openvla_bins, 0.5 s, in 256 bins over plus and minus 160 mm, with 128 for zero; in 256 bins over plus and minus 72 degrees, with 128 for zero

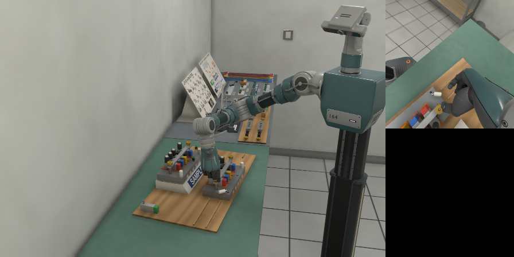R 105 192 1697, 22 66 72, 3 73 -68, 22, tips 15 19 124, 15 70 125, 6 43 74, -10 40 66, -21 39 60. Base. Camera 959, -1 -93 -38

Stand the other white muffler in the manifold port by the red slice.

120 141 113 157 131 110 29 128 133 127 128 122 127 129 128 128 127 128 129 128 129 128 128 128 128
